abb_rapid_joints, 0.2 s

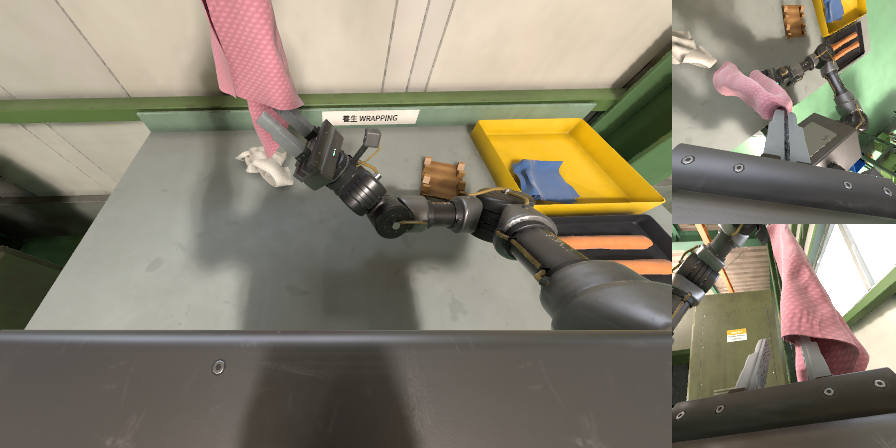R joints 58 17 -90 115 43 9 -126, 435 94 319, 14 70 70, 98 -19 0, 36. L joints 163 11 -140 64 -52 97 -53, 458 136 582, -3 -48 -88, -59 -70 40, 2. Torso joints 633. Base. Head 0 58. Camera 119 0 514, 53 0 -85, 0 -100 0
T_ROB_R: MoveAbsJ [58.4,17.0,-89.9,114.8,42.7,9.0,-125.6], vmax, fine, tool0;
T_ROB_R: g_MoveTo 36.0;
T_ROB_L: MoveAbsJ [162.8,10.8,-139.8,63.8,-52.0,96.6,-52.8], vmax, fine, tool0;
T_ROB_L: g_MoveTo 2.3;
Set_torso [632.5];
Set_base [0.0,0.0,0.0];
Set_head [0.0,58.0];

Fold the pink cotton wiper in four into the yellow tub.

T_ROB_R: MoveAbsJ [59.5,16.9,-89.7,115.4,42.7,7.6,-125.3], vmax, fine, tool0;
T_ROB_L: MoveAbsJ [162.8,10.8,-139.9,63.8,-52.0,96.7,-52.9], vmax, fine, tool0;
T_ROB_L: g_MoveTo 0.0;
Set_base [-0.2,0.0,0.0];
